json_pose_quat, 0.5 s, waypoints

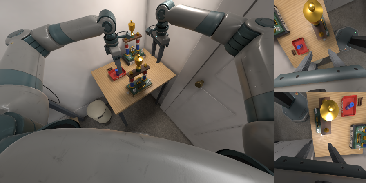R 675 -25 289, 0 0 -100, 85 52 0, 70. L 541 212 283, 0 0 -100, -85 -53 0, 70. Base. Camera 123 13 727, 50 9 -86, 17 -99 0
{"right": {"position": [0.675, -0.025, 0.289], "rotation": [0.002, 0.488, 0.873, -0.001], "gripper": 0.070}, "left": {"position": [0.541, 0.212, 0.283], "rotation": [0.001, 0.873, -0.487, 0.003], "gripper": 0.070}, "base": [0.000, 0.000, 0.000]}

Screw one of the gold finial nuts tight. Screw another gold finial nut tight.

{"right": {"position": [0.682, -0.073, 0.310], "rotation": [-0.002, 0.385, 0.923, -0.002]}, "left": {"position": [0.521, 0.266, 0.299], "rotation": [-0.002, 0.924, -0.382, 0.000]}}
